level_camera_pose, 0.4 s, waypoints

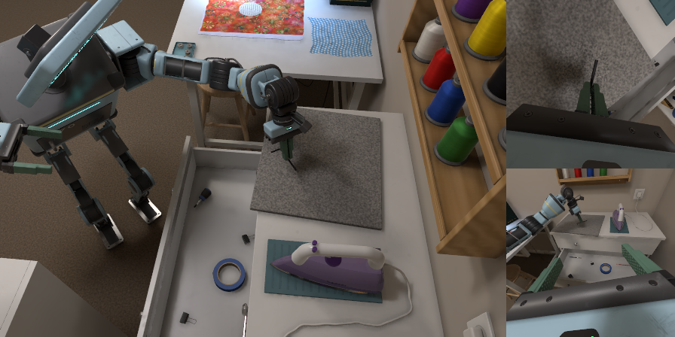R -470 715 554, 94 31 10, 15 -16 -98, 110. L 106 912 694, 13 95 -28, -89 -2 -46, 4. Camera 1333, 0 82 58, 100 0 0
R382679388594531510515484402110 L526728423513595472411498454004

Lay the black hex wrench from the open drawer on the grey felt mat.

L537739425514595473412500453000
